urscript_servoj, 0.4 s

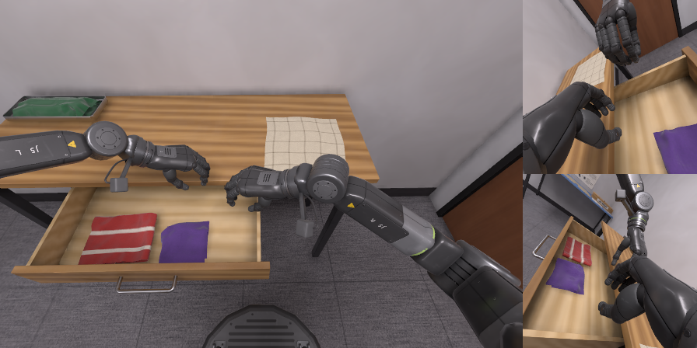R joints 37 29 -51 117 -118 54 164, 372 46 893, 10 36 -93, 22 90 37, 32, tips 15 23 124, 21 70 125, 4 70 125, -13 71 122, -28 72 109. L joints 95 59 -115 103 -54 31 124, 444 179 878, 4 -15 -99, -30 94 -16, 32, tips 15 -24 125, 21 -70 125, 4 -70 125, -12 -70 121, -28 -73 109. Torso joints 295. Base. Head 0 50. Camera 87 1 1379, 61 0 -79, 0 -100 0
servoj([0.6394, 0.5143, -0.8944, 2.0408, -2.0606, 0.9358, 2.8622]) # right
rq_move(170) # right
set_thumb([0.015, 0.023, 0.124]) # right
set_index([0.021, 0.070, 0.125]) # right
set_middle([0.004, 0.070, 0.125]) # right
set_ring([-0.013, 0.071, 0.122]) # right
set_little([-0.028, 0.072, 0.109]) # right
servoj([1.6500, 1.0227, -2.0079, 1.7984, -0.9418, 0.5445, 2.1697]) # left
rq_move(171) # left
set_thumb([0.015, -0.024, 0.125]) # left
set_index([0.021, -0.070, 0.125]) # left
set_middle([0.004, -0.070, 0.125]) # left
set_ring([-0.012, -0.070, 0.121]) # left
set_little([-0.028, -0.073, 0.109]) # left
set_torso([0.295])
set_base([0.000, 0.000, 0.0000])
set_head([0.0002, 0.8720])

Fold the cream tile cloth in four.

servoj([0.5193, 0.6765, -0.7540, 2.0257, -1.8287, 0.6586, 2.6700]) # right
set_little([-0.028, 0.073, 0.109]) # right
servoj([1.7130, 1.0136, -2.0840, 1.8180, -1.0195, 0.3940, 2.3736]) # left
set_thumb([0.015, -0.023, 0.124]) # left
set_ring([-0.012, -0.071, 0.121]) # left
set_base([0.000, 0.000, -0.0002])
